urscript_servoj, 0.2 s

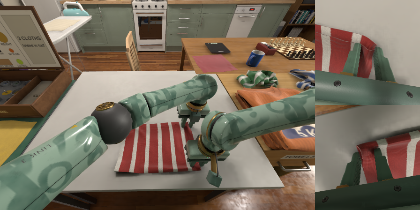R joints 110 39 -116 133 98 -80 115, 377 -136 775, 1 6 -100, -5 100 5, 24. L joints 88 -21 -80 44 102 -113 -76, 538 -128 774, 1 7 -100, 6 -100 -7, 24. Torso joints 198. Base. Head 0 46. Camera 211 0 1232, 70 0 -72, 0 -100 0
servoj([1.9227, 0.6814, -2.0321, 2.3222, 1.7178, -1.3899, 2.0123]) # right
rq_move(199) # right
servoj([1.5295, -0.3625, -1.3919, 0.7692, 1.7752, -1.9743, -1.3277]) # left
rq_move(199) # left
set_torso([0.198])
set_base([0.000, 0.000, 0.0000])
set_head([0.0016, 0.7998])

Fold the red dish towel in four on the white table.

servoj([1.9192, 0.6745, -2.0322, 2.3203, 1.7142, -1.3889, 2.0185]) # right
rq_move(215) # right
servoj([1.5244, -0.3444, -1.3927, 0.7934, 1.7756, -1.9758, -1.3218]) # left
rq_move(215) # left
set_base([0.000, 0.000, 0.0002])
